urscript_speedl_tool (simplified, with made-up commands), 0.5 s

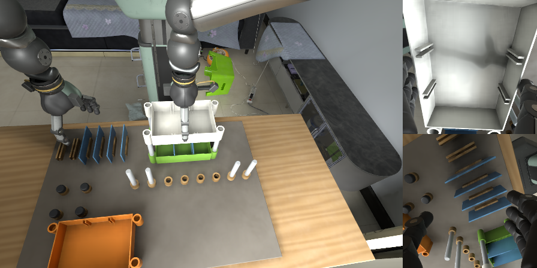R -317 502 362, 1 100 3, 25 -3 97, 101, tips 0 -61 146, 23 57 147, 0 58 147, -23 57 147. L -13 502 409, 0 100 0, 12 0 -99, 126, tips 0 77 144, 23 -80 143, 0 -80 143, -23 -80 143. Base. Camera 1458, 7 82 56, 100 -9 0

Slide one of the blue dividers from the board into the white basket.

right: speedl(in_tool([0.039, 0.011, 0.056, -0.07, -0.04, 0.72]), a=5)
right: rq_move(118)
right: set_thumb([0.000, 0.022, -0.001])
right: set_index([0.000, -0.033, -0.001])
right: set_middle([0.000, -0.036, 0.000])
right: set_ring([0.000, -0.035, 0.000])
left: speedl(in_tool([0.042, 0.004, -0.075, 0.00, 0.00, 0.00]), a=5)
left: rq_move(0)
left: set_thumb([0.000, 0.023, -0.015])
left: set_index([0.000, -0.015, -0.010])
left: set_middle([0.000, -0.012, -0.009])
left: set_ring([0.000, -0.013, -0.009])
set_base([0.000, 0.000, 0.000])
